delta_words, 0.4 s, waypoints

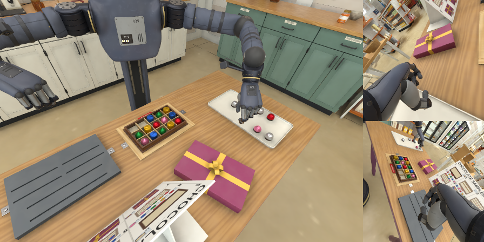R -372 336 364, 0 100 0, 98 0 -19, 0, tips 17 35 107, 18 58 108, 7 43 74, -10 40 66, -21 39 60. L 244 459 472, 0 100 0, 7 0 100, 21, tips 17 -22 106, 17 -73 107, 6 -43 74, -10 -40 66, -22 -39 59. Base. Camera 515, 3 72 69, 100 -4 0

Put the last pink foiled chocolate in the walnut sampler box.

R right 0 open 1t500500500i500500500m500501500r500500499l500501499 L right 81 down 20 near 6 tipaway 0 open 1t500500500i500500500m500500500r500500499l501500500 B500500500
